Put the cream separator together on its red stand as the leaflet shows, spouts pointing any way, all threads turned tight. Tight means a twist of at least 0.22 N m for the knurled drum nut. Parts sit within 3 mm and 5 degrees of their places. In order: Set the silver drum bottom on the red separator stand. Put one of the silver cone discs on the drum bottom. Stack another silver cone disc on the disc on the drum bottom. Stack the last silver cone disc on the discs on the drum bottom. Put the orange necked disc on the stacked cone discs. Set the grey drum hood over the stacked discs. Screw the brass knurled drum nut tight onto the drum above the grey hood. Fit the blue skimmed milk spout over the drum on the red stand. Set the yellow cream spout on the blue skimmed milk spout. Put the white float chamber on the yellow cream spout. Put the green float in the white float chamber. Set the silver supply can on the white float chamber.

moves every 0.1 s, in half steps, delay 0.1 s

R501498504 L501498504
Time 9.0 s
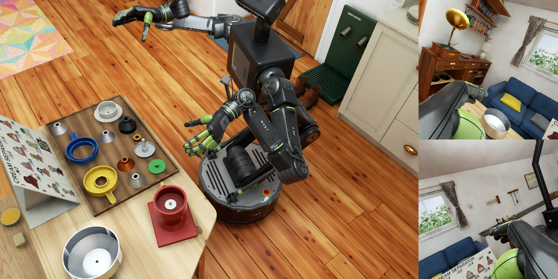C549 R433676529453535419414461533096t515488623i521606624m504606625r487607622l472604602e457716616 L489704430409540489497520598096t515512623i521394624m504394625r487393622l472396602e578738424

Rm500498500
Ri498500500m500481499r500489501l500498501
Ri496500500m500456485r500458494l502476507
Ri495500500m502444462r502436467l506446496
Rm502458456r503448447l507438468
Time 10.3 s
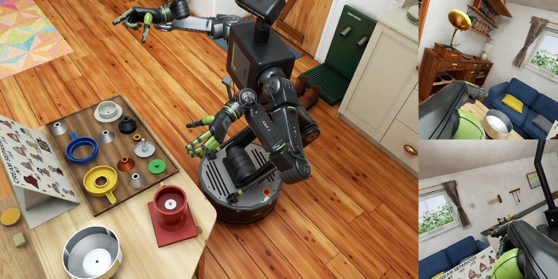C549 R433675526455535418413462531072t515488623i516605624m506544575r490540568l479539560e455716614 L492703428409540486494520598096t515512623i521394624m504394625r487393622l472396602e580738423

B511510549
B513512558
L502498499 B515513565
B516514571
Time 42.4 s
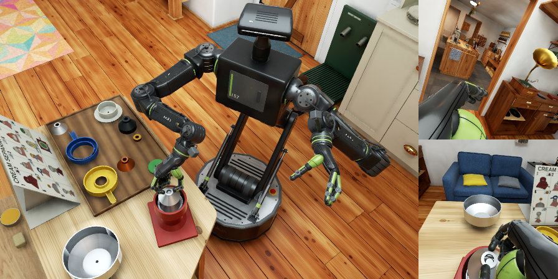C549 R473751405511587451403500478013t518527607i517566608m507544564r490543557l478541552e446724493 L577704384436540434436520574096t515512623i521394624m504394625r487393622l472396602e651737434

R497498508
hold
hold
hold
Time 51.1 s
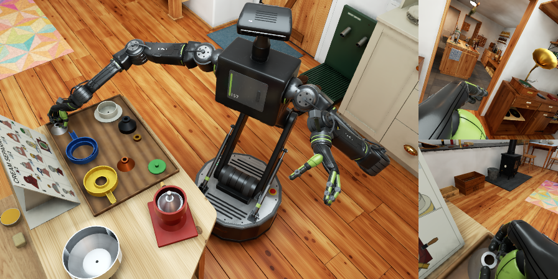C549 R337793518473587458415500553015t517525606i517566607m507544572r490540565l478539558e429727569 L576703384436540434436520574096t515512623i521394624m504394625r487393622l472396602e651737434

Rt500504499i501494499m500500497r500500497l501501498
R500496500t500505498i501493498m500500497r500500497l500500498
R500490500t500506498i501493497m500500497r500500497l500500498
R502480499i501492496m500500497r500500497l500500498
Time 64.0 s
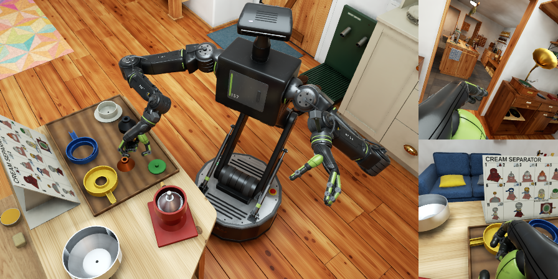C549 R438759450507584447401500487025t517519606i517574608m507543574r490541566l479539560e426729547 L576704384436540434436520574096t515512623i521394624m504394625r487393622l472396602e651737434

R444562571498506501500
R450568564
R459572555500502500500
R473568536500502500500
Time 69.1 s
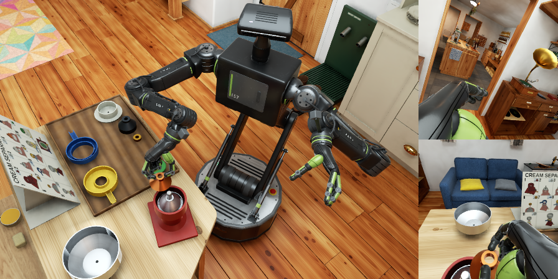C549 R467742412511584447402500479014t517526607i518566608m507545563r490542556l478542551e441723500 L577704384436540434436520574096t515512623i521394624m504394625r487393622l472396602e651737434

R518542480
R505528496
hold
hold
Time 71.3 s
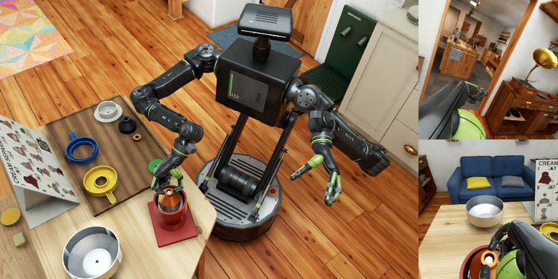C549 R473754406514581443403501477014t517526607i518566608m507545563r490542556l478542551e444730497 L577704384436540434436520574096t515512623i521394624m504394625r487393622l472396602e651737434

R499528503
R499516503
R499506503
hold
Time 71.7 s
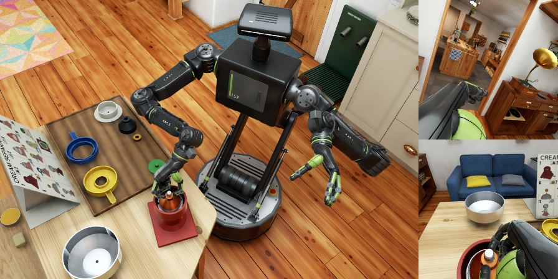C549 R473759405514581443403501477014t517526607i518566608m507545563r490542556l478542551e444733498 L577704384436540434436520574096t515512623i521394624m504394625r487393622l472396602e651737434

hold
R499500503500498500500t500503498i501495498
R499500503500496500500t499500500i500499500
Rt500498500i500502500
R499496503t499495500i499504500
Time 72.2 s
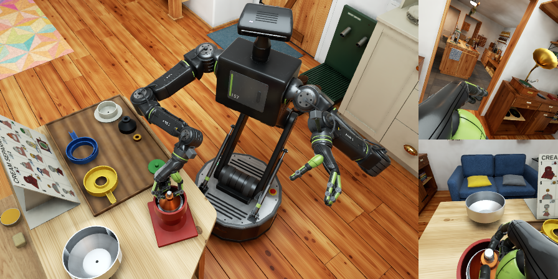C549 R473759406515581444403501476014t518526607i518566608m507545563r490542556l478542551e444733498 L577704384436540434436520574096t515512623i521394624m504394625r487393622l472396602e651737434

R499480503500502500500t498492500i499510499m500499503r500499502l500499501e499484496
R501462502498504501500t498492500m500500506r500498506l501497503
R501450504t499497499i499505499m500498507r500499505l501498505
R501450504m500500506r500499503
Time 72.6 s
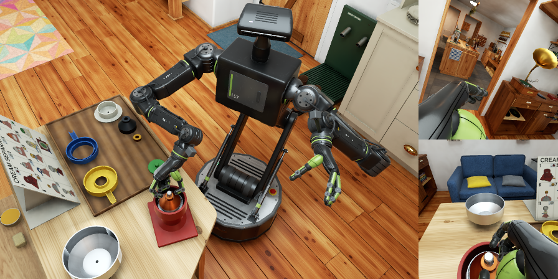C549 R473755405514581443403501477025t516519607i517574608m507544566r490541558l478540552e444730497 L577704384436540434436520574096t515512623i521394624m504394625r487393622l472396602e651737434

R499466503t501502500m500500505r500500502l500500502
R499488503t501501500i500499500r500500502l500500502
Rm500500502r500500502
Rr500500502
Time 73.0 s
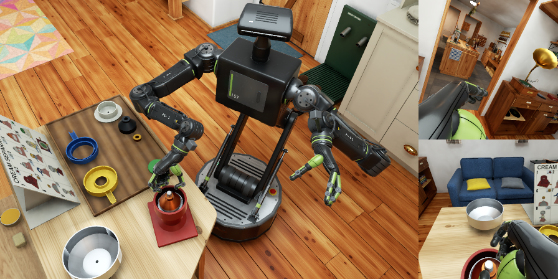C549 R473749406514581443403501477025t517519606i517575607m507544573r490540562l478539556e444728497 L577704384436540434436520574096t515512623i521394624m504394625r487393622l472396602e651737434

R496496501t499497500i499503500r500500502l500500502
R474496504500502500500r500500502
R445496508r500500502
R418498515502502499500m500500501l501500501e467494543
R401500521502504499500e463492553
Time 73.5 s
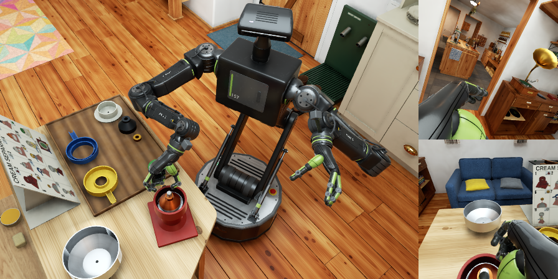C549 R467748406513581443402501478029t516517607i516577607m507543574r490540565l478539559e442728499 L577704384436540434436520574096t515512623i521394624m504394625r487393622l472396602e651737434

R396500530e463496559
R397502538501504502500e466502562
R400506547501504502500e467504571
R407508558502504499500e469498574
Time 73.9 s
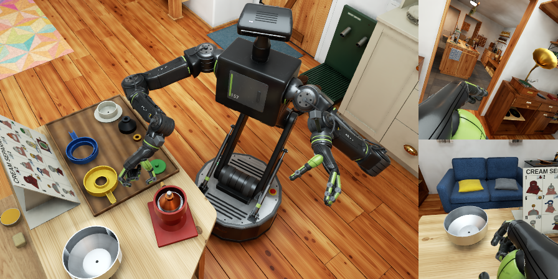C549 R445749412512582444402501481029t516516607i516578607m507543574r490540566l479539559e434727512 L576704384436540434436520574096t515512623i521394624m504394625r487393622l472396602e651737434

R415512569502504499500
R426514580501504502500
R436518589501504502500
R445518596500504500500
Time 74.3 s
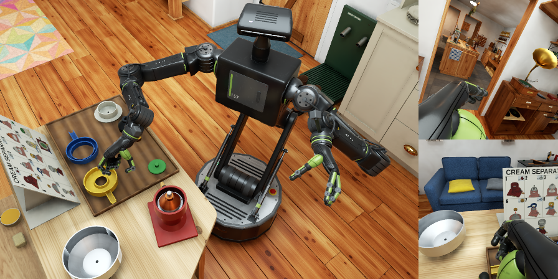C549 R427752426510583444401501483029t516516607i516578607m507543574r490540566l479539559e428727530 L576704384436540434436520574096t515512623i521394624m504394625r487393622l472396602e651737434

R455520599502504499500e492488602
R464522602502504499500
R471522603502504499500
R475522606
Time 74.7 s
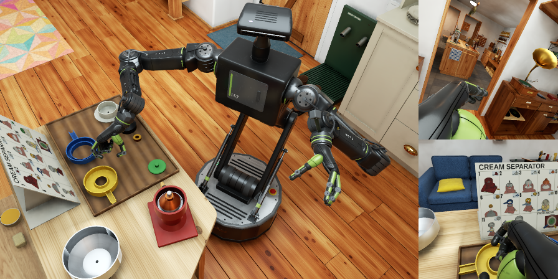C549 R416756447508583445401501486029t516516607i516578607m507543575r490540566l479539559e426726553 L576703384436540434436520574096t515512623i521394624m504394625r487393622l472396602e651737434

R482520608501502502500
R489522609
R494522607502502499500
R499522608
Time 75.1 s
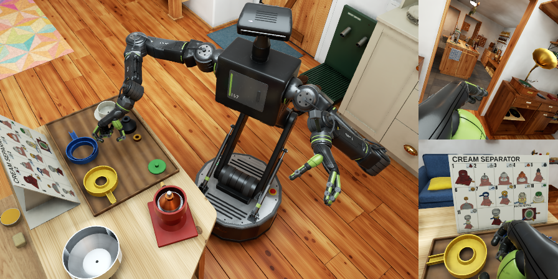C549 R411762474506583445401500488029t516516607i516578607m507543575r490540566l479539559e433718582 L576703384436540434436520574096t515512623i521394624m504394625r487393622l472396602e651737434

R503522608502502499500
R508520609500502500500
R510522608e572448575
R509522606e575454567
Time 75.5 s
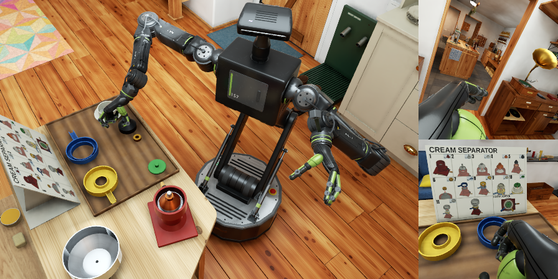C549 R412767498506584445401500490029t516516607i516578607m507543575r490540566l479539559e447705601 L576703384436540434436520574096t515512623i521394624m504394625r487393622l472396602e651737434

R509528600502502499500e569462557
R508538591
R505546562
R501546536
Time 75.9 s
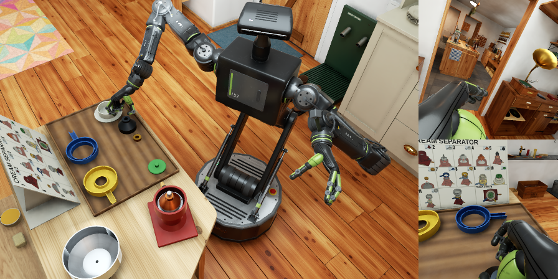C549 R414773517505584446400500491029t516516607i516578607m507543575r490540566l479539559e458700610 L577703384436540434436520574096t515512623i521394624m504394625r487393622l472396602e651737435

R499528513
R499510503
hold
hold
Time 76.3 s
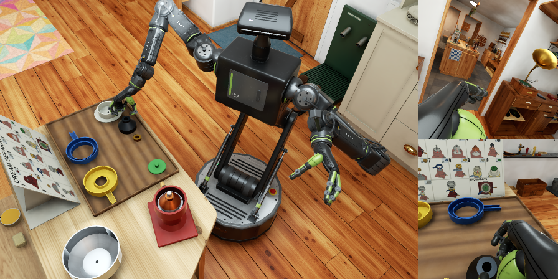C549 R414779522505584446400500491029t516516607i516578607m507543575r490540566l479539559e460702611 L576703384436540434436520574096t515512623i521394624m504394625r487393622l472396602e651737434

hold
hold
R500500496
hold
R500500496
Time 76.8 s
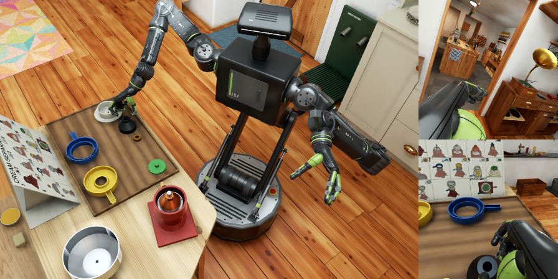C549 R414780521505584446400500491029t516516607i516578607m507543575r490540566l479539559e460702611 L577703384436540434436520574096t515512623i521394624m504394625r487393622l472396602e651737434

hold
hold
R504516499498500501500
R506532500t501505500i501495500
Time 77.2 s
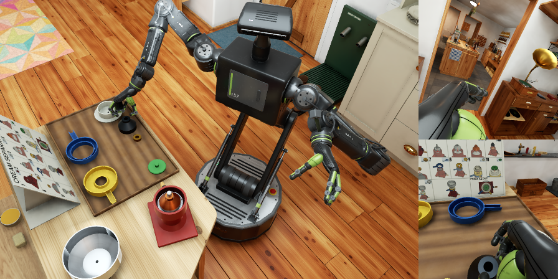C549 R415780521505584446400500491029t516516607i516578607m507543575r490540566l479539559e459702611 L577703384436540434436520574096t515512623i521394624m504394625r487393622l472396602e651737434

R502532499
R500524500i501495500
R499514498t500503500i500495500
Rt499497500i500495500
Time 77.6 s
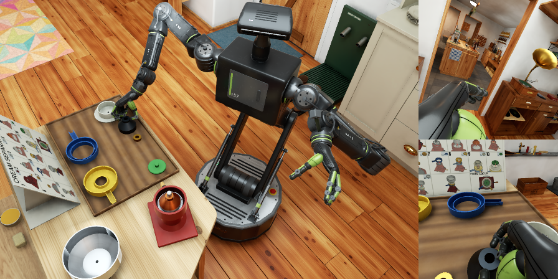C549 R415786521505584445400500490022t517521607i517572607m507543574r490540566l479539559e458707611 L577703384436540434436520574096t515512623i521394624m504394625r487393622l472396602e651737434

Ri500495500
Rt500500499i500499499
Rt501505499i501496498m500500499r500500498l500500499
R502502499t501509498i501493497m500500497r500500497l500500497
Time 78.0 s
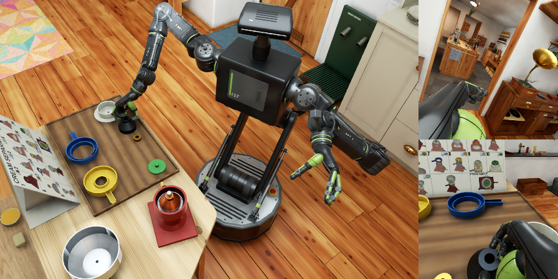C549 R415786521505584446400500491022t516519606i517569607m507543573r490540566l479539559e458707611 L577703384436540434436520574096t515512623i521394624m504394625r487393622l472396602e651737434

Rt500509498i501492497
Rt500509498i501490497m500500497r500500497l501500497
Rm500500497r500500497l501501498
Rm500500497l501501498e507512506
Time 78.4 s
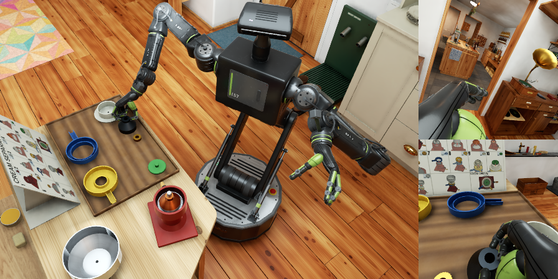C549 R415786521505584446400500490019t517522606i517569607m507543569r490540562l479539556e458707611 L577703384436540434436520574096t515512623i521394624m504394625r487393622l472396602e651737434

Rm500500497r500500497l500500498e513526512
Re519538516
Rm500500497r500501497l500500498e519538516
Re516534513
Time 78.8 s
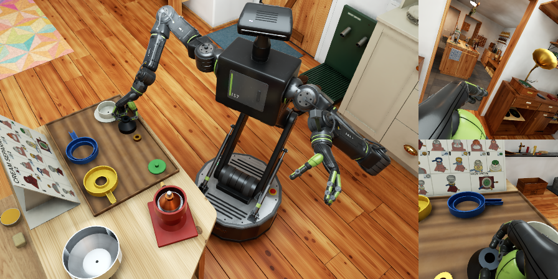C549 R415786521505584445400500491019t517522607i517569608m507543566r491540559l479539553e460712613 L577703384436540434436520574096t515512623i521394624m504394625r487393622l472396602e651737434

Re519538510
Rm500501498r499501498l500501499e519538510
R500496500e516526507
R500484500e511506506
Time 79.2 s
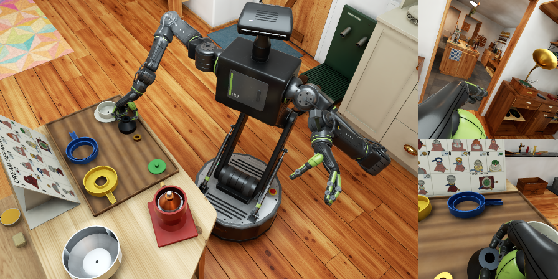C549 R415786521505584445400500491019t517522607i517569608m507544563r490542557l479540552e464720615 L577703384436540434436520574096t515512623i521394624m504394625r487393622l472396602e651737434

R499462498e508488505
R499440498i502490496m500501500r500501499l500501499e510472509
R501418497t500507497i501491497e514462508 Le500498500
R502404499t500506497i501492497e518458508
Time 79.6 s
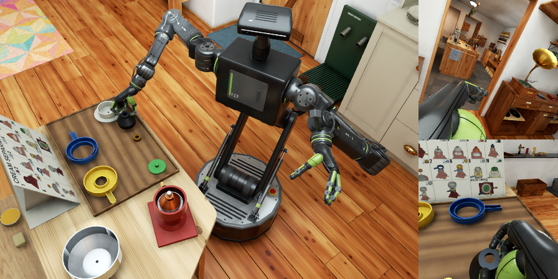C549 R415777521505584445400500491020t517522607i517569608m507545563r490542556l478541551e467718617 L576703384436540434436520574096t515512623i521394624m504394625r487393622l472396602e651737434

R501394497t500507497r500501500e518462508
R500392496t500508497i502490496e511470502
R498394490e499478498 Le495506498
R496394478e484486491
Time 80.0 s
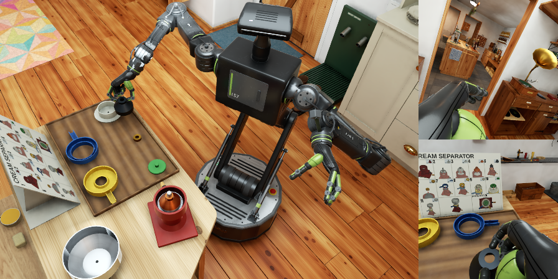C549 R415751520504584446400500491020t517522607i517569608m507545563r490543556l478542551e470709618 L577703384436540434436520574096t515512623i521394624m504394625r487393622l472396602e651737434

R494400462e456498474
R489410444
R486426426500498500500
R484446410
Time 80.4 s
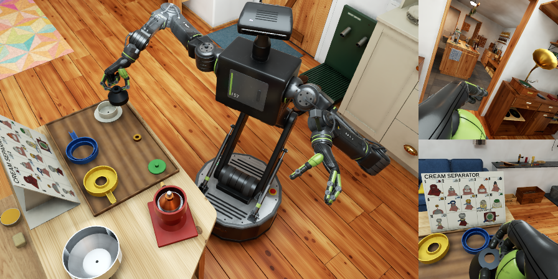C549 R414733511505584445400500491020t517522607i517569608m507545563r490543556l478542551e461708613 L577703384436540434436520574096t515512623i521394624m504394625r487393622l472396602e651737434

R483466400500498500500
R483482395500498500500
R487492394
R490494392498498501500
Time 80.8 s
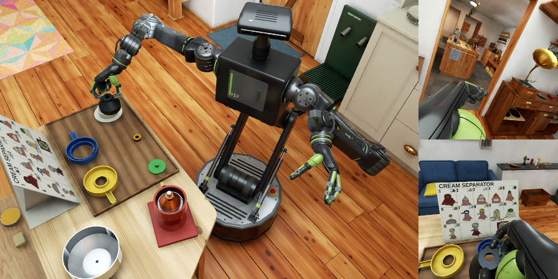C549 R410727490506584446401501489020t517522607i517569608m507545563r490543556l478542551e441711594 L576703384436540434436520574096t515512623i521394624m504394625r487393622l472396602e651737434

R497494392
R504492393
R513488394501498502500
R520486396501496502500
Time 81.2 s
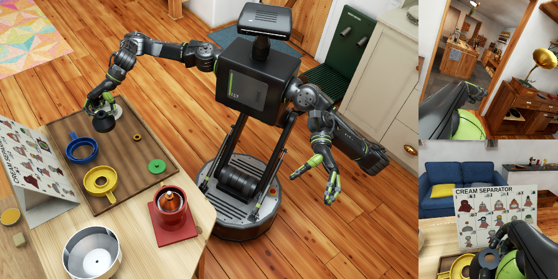C549 R410726466507584446401501488020t517522607i517569608m507545563r490543556l478542551e428717569 L576703384436540434436520574096t515512623i521394624m504394625r487393622l472396602e651737434

R529484399
R537482402498498501500e497496392
R548482408498496501500e504488400
R559484413e511488406
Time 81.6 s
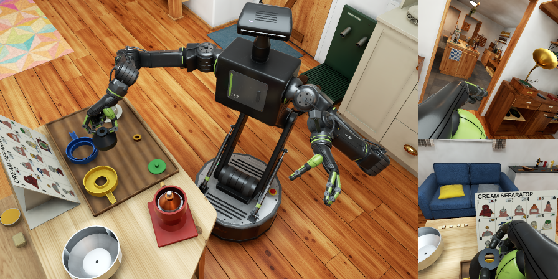C549 R416724444508584446401500485020t517522607i517569608m507545563r490543556l478542551e425718543 L576704384436540434436520574096t515512623i521394624m504394625r487393622l472396602e650737434

R567488418498498501500e516490408
R574492426500496500500e522490412
R582500434e527494419
R586500441498498501500e529494425
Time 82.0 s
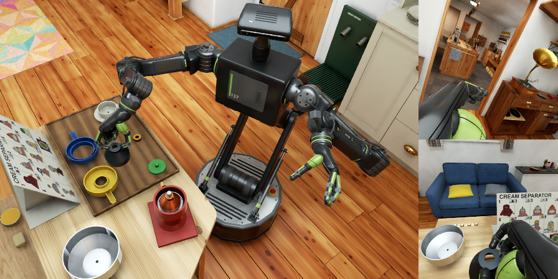C549 R432722426510584447402501483020t517522607i517569608m507545563r490543556l478542551e429716523 L576704384436540434436520574096t515512623i521394624m504394625r487393622l472396602e650737434

R591506448498496501500e532498428
R594510455e534500433
R596512459500498500500e537490436
R596512459500496500500e542484437
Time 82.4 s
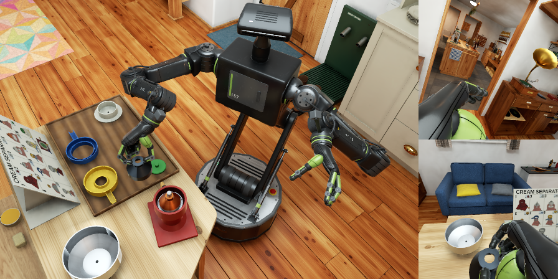C549 R452724414511584446402500481020t517522607i517569608m507545563r490543556l478542551e436715507 L577704384436540434436520574096t515512623i521394624m504394625r487393622l472396602e651737434

R591524463
R580544469
R556566478499498498500
R528584489
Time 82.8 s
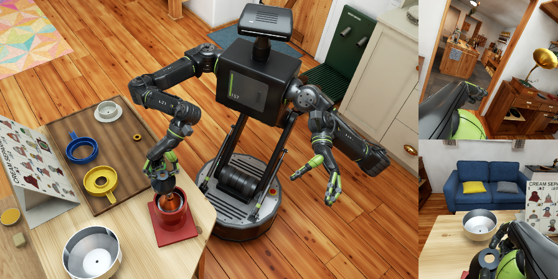C549 R471732406512584447402500479020t517522607i517569608m507545563r490543556l478542551e445715495 L577704384436540434436520574096t515512623i521394624m504394625r487393622l472396602e650737434

R508584499e500542504
R499568503
R500542504
R501518504
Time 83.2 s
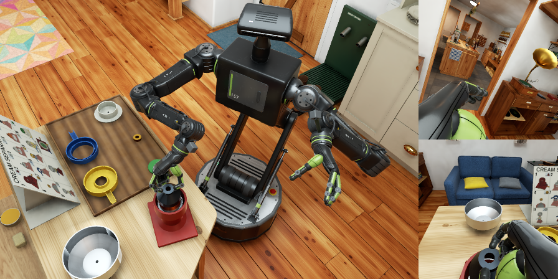C549 R473749405512584447402501478020t517522607i517569608m507545563r490543556l478542551e446724494 L576704384436540434436520574096t515512623i521394624m504394625r487393622l472396602e650737434

hold
R499498503
hold
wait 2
R498496505
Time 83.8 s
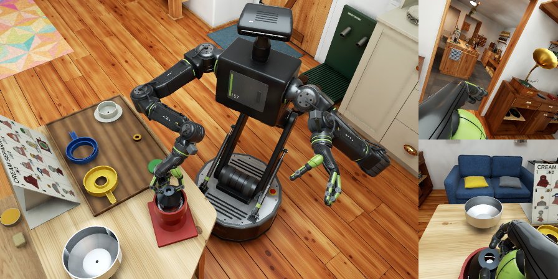C549 R473750405512584447402501478020t517522607i517569608m507545563r490543556l478542551e446726495 L577704384436540434436520574096t515512623i521394624m504394625r487393622l472396602e650737434

R498496507
R498496505
hold
hold
R501496504
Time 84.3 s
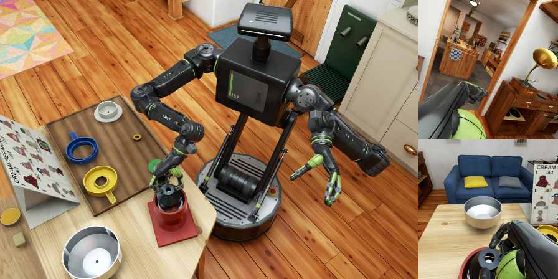C549 R473750405512584447402501478020t517522607i517569608m507545563r490543556l478542551e445726495 L577704384436540434436520574096t515512623i521394624m504394625r487393622l472396602e650737434

R504498505499500498500
R504502505499500496500
R501508504
R499514503
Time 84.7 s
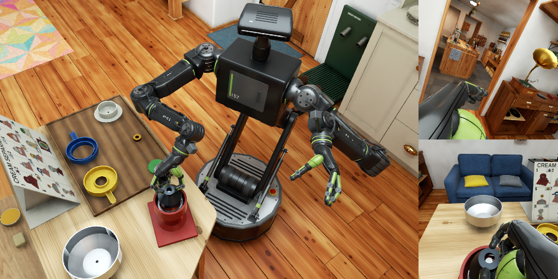C549 R474751406514583446402502478020t517522607i517569608m507545563r490543556l478542551e445727495 L577704384436540434436520574096t515512623i521394624m504394625r487393622l472396602e650737434

R499518503
R499516503
R499514503
R500512504
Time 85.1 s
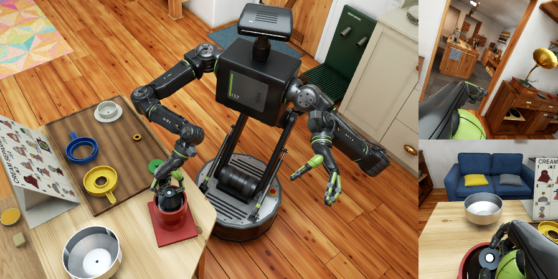C549 R473755405514583446402502478020t517522607i517569608m507545563r490543556l478542551e445729496 L577704384436540434436520574096t515512623i521394624m504394625r487393622l472396602e650737434

R500510504
hold
hold
hold
R499500503500498500500t500504498i501495498
